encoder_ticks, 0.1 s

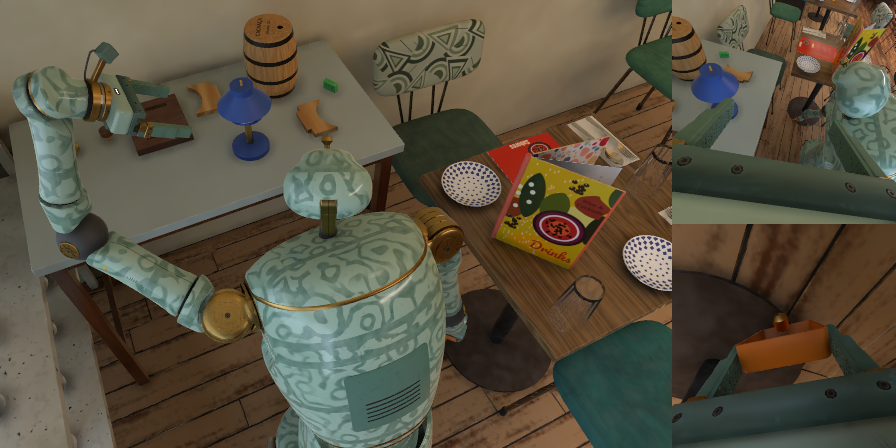R joints 15 8 30 38 41 -22 -5, 234 -451 116, 15 -17 -97, 74 67 0, 90. L joints 150 43 -37 76 -95 133 -56, 472 211 1185, 8 -85 -52, -100 -8 -1, 110. Torso joints 7. Base. Camera -321 259 1850, 53 -26 -81, -42 -91 2
2214,2145,2395,2480,2510,1803,1987,90,3752,2541,1625,2918,972,3559,1415,110,7,0,0,2048

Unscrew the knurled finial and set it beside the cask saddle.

2206,2161,2357,2472,2561,1808,1932,80,3753,2541,1625,2918,972,3560,1415,110,7,0,0,2048
